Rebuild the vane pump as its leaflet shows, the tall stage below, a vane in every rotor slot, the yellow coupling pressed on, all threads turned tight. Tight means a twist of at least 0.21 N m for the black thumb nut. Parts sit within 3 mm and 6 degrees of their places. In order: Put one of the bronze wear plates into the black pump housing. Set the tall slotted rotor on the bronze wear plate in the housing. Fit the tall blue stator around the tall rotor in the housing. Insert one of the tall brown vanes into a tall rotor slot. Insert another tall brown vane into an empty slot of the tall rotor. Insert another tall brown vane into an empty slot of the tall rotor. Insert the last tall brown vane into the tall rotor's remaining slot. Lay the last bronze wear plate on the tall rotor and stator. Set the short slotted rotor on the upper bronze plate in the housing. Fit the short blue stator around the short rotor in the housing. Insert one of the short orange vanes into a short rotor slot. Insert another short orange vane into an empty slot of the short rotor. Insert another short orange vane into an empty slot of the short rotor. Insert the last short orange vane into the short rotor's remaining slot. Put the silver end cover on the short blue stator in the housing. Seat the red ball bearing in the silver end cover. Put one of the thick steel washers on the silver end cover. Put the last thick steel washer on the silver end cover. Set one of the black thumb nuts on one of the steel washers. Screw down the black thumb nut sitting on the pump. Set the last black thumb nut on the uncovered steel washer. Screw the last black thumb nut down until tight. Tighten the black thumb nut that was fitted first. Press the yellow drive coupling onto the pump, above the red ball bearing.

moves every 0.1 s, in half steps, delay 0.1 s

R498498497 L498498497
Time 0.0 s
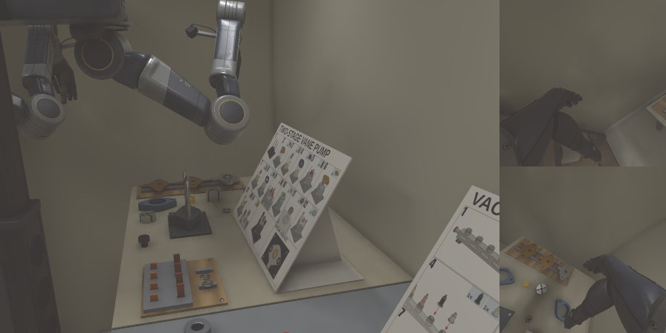C516 R479529550500600500483500599096t515488623i521606624m504606625r487607622l472604602e484538478 L352534578500600499517499401096t515512623i521394624m504394625r487393622l472396602e367537500

R498492497 L498494497
R498478497e501482502 L498480497e500480500
R498464497e500466500 L498462497e500464500
R498452497e501456502 L498452497e501456502
R498452497e502456503 L498452497e500456503
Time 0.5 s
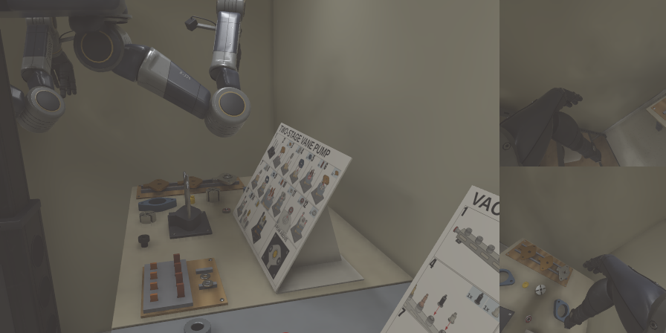C516 R479523550500600500483500599096t515488623i521606624m504606625r487607622l472604602e484533478 L352528578500600499517499401096t515512623i521394624m504394625r487393622l472396602e367532500

R499454498e501456502 L498454497e501456502
R499462498e499462498 L499464498e500462497
R498478497e495476496 L499480498e498476494
hold
hold
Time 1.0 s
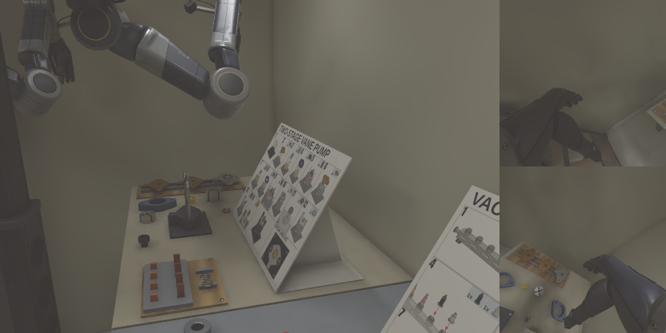C516 R479514550500600500483500599096t515488623i521606624m504606625r487607622l472604602e484523478 L352519578499600499517499401096t515512623i521394624m504394625r487393622l472396602e367522500

hold
hold
hold
B500501496
B502503484
B504506468
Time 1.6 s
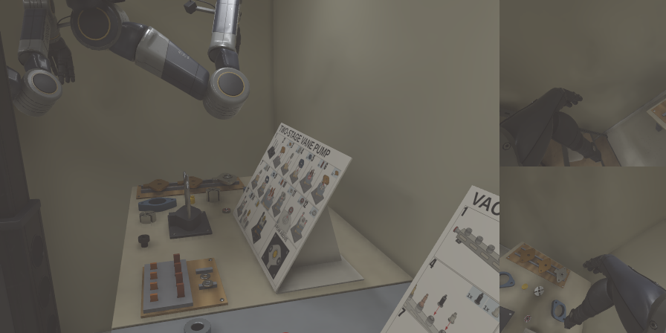C516 R479514550500600500483500599096t515488623i521606624m504606625r487607622l472604602e484523477 L353519578499600499517499401096t515512623i521394624m504394625r487393622l472396602e367522500

L498498497 B506508454
B507510443
B508511436
B508512435
B508511438
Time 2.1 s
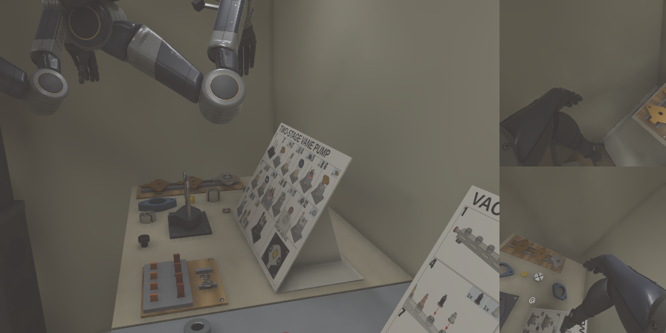C516 R490514531500600500502500600096t515488623i521606624m504606625r487607622l472604602e482523459 L372519582499600499498499400096t515512623i521394624m504394625r487393622l472396602e372522502

B507509446
B506507458
B503505473
B501502488
B500501494
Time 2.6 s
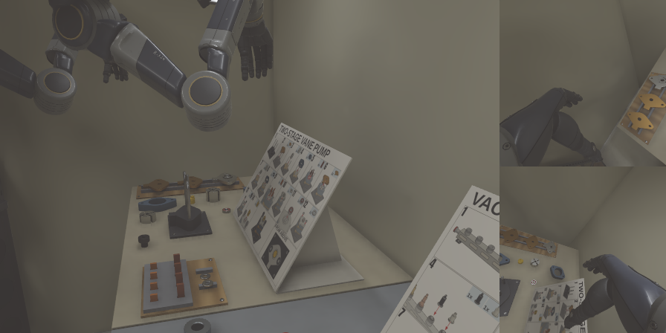C516 R499514510500600500520500598096t515488623i521606624m504606625r487607622l472604602e477523441 L391519582499600499480499402096t515512623i521394624m504394625r487393622l472396602e376522504

B500501489
B500501480
B500502471
B499503463
B499503455
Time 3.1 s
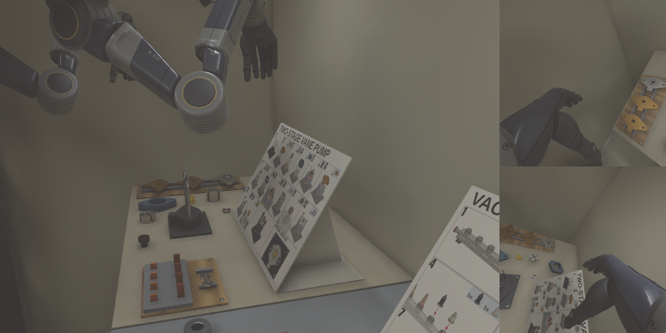C516 R501514501500600500527500596096t515488623i521606624m504606625r487607622l472604602e475523433 L398519580499600499474499404096t515512623i521394624m504394625r487393622l472396602e379522503

B500504448
B500505442
R497498500 B499505437
B499505432
B499505427
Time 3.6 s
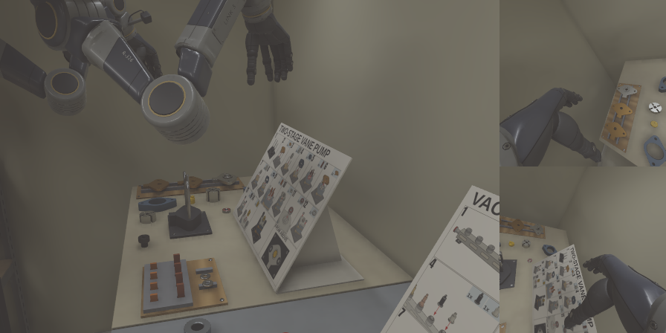C516 R505514471500600500546500589096t515488623i521606624m504606625r487607622l472604602e466523410 L421519570499600500454499411096t515512623i521394624m504394625r487393622l472396602e386522498

B500505424
B500506422
B499506421
B499506421
B499506421
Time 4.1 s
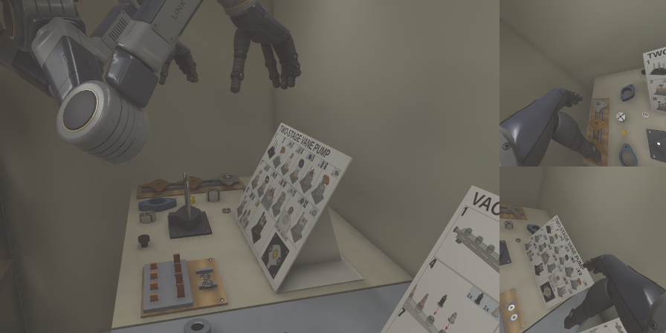C516 R499514424500600500572500569096t515488623i521606624m504606625r487607622l472604602e440523377 L452519545499600500428499431096t515512623i521394624m504394625r487393622l472396602e396522487

B499506422
B500505425
B500505429
B499505433
B499505438
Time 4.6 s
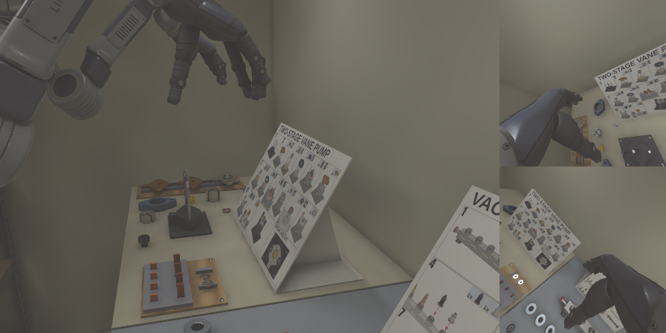C516 R483514389500600500588500548096t515488623i521606624m504606625r487607622l472604602e417523361 L469519518499600500412499452096t515512623i521394624m504394625r487393622l472396602e400522479

B500504443
B500503450
B499503457
B499503465
B500502473
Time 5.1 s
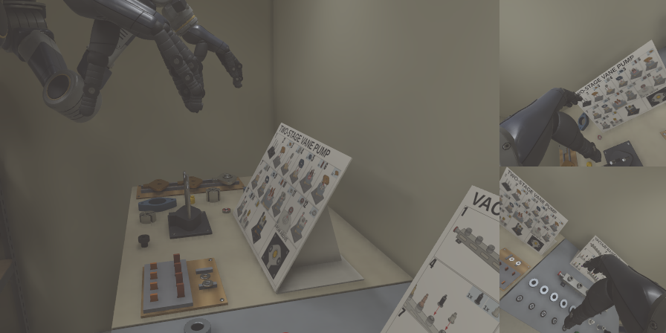C516 R465514365500600500596500528096t515488623i521606624m504606625r487607622l472604602e393523352 L477519494499600500404499472096t515512623i521394624m504394625r487393622l472396602e402522470

B500501481
B500501490
hold
hold
hold
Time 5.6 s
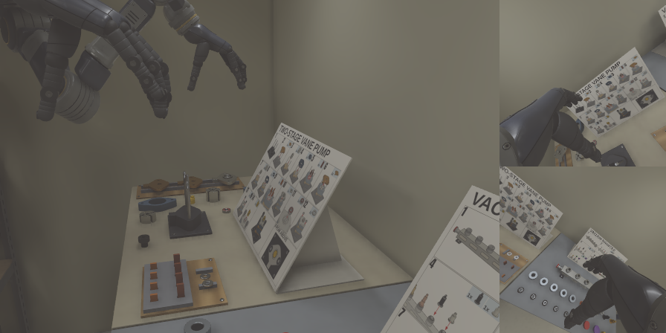C516 R458514359500600500598500522096t515488623i521606624m504606625r487607622l472604602e386523350 L479519487499600501402499478096t515512623i521394624m504394625r487393622l472396602e402522468

L498498504
L498500511
L503504523502500499500e509508516
L508506537503498498500e515514526
L510508550e520516533
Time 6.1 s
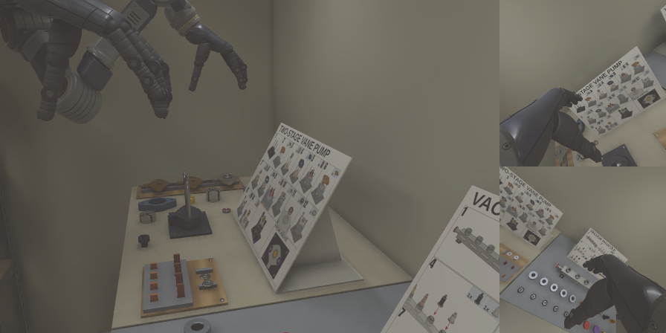C516 R458514359500600500598500522096t515488623i521606624m504606625r487607622l472604602e386523350 L480519489499600501403500478096t515512623i521394624m504394625r487393622l472396602e403523469

L512510562503498498500e522518539
L510514573503498498500e522524549
L509516581503498498500e522526556
L506520591506498498500e520528563
L501522597506498498500e516532571
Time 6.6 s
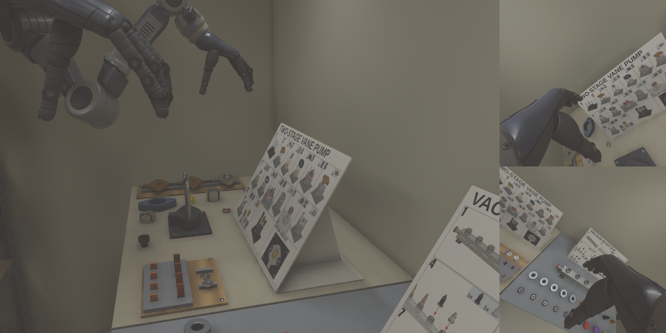C516 R458514359500600500597500522096t515488623i521606624m504606625r487607622l472604602e386523350 L484523507501600504403502476096t515512623i521394624m504394625r487393622l472396602e409528482

L495526605504498499500e510534576
L488530610506498501500e503534580
L479532611506500501500e495534582
L469536611506500501500e486534581
L463538609504500502500e478534580
